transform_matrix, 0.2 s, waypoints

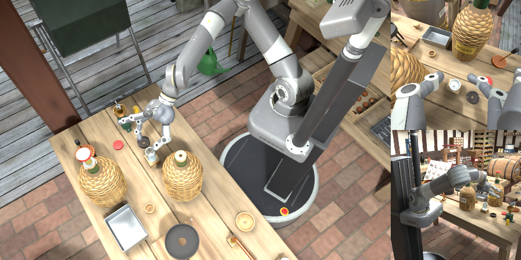R 421 477 190, 5 69 -72, 100 -3 4, 54, tips 0 -40 176, 30 125 157, 0 37 178, -30 125 157. Base. Camera -60 836 1249, 29 -41 -86, -82 -57 0
matrix: -0.006 0.999 0.049 0.421 0.722 -0.030 0.691 0.477 0.692 0.039 -0.721 0.190; gripper: 0.054; thumb: 0.000 -0.040 0.176; index: 0.030 0.125 0.157; middle: 0.000 0.037 0.178; ring: -0.030 0.125 0.157
base: 0.000 0.000 0.000

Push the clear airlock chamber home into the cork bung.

matrix: -0.002 0.999 0.051 0.424 0.722 -0.034 0.691 0.474 0.692 0.038 -0.721 0.180; index: 0.030 0.124 0.158; middle: 0.000 0.037 0.179; ring: -0.030 0.125 0.156
